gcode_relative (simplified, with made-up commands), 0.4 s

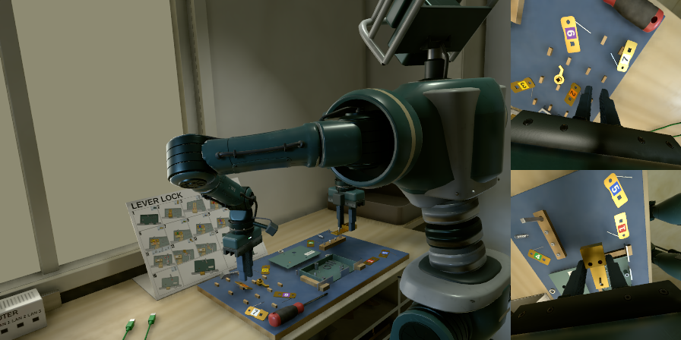R 364 -133 128, 1 1 -100, -100 6 -1, 34. L 397 257 93, 0 -1 -100, -26 97 -1, 15. Base. Camera -350 806 550, 76 -62 -19, -64 -77 -7

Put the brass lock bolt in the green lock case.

T1 G91 G1 X-25.8 Y62.1 Z0.2 A0.6 B0.4 C-36.5 S24.9
